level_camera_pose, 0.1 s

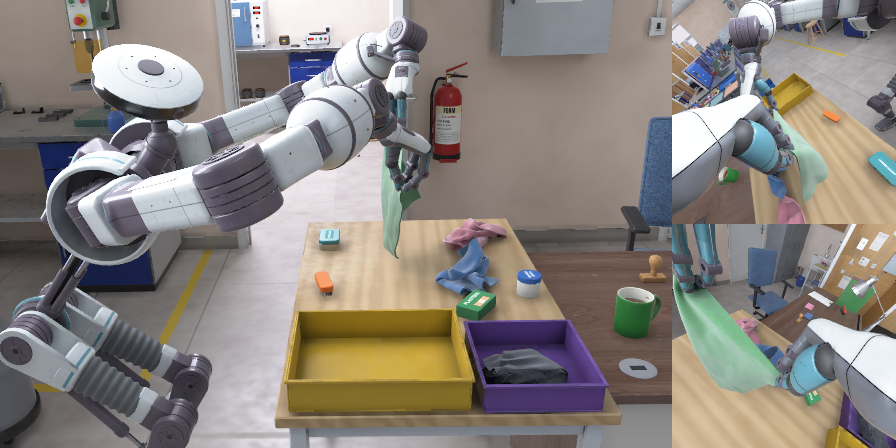R 144 482 1462, -6 97 22, 97 1 25, 0, tips 22 48 154, 33 63 155, 7 57 153. L 144 405 1680, 0 100 0, 13 0 99, 0, tips 23 -45 154, 32 -63 155, 6 -60 154. Base. Camera 757, -1 37 93, 100 3 0
R536620616494597522597501525000t500500500i500500500m500500500 L536601670500600500513500599000t500500500i500500500m500500500 B500500500

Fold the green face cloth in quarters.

R536615615497599512598500520000t502530488i495479490m500494496 L536604672500600500508500600001t502468487i496522490m500508495
